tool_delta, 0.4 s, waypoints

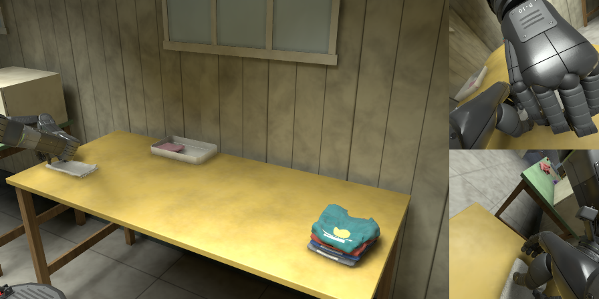R -906 865 1919, 14 99 7, -82 7 57, 47, tips 15 16 125, 21 78 125, 4 78 125, -12 78 122, -28 80 109. L -843 887 1984, 10 98 -15, -86 16 48, 26, tips 15 -24 125, 21 -65 126, 4 -66 126, -13 -65 122, -28 -67 109. Base. Camera 905, -1 39 92, 100 2 0

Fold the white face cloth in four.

R500500500500500500501t500500500i500501499m500500500r500500500l500501500 L500495503503501500483t500492499i500510499m500510499r500508500l501508500 B500500500
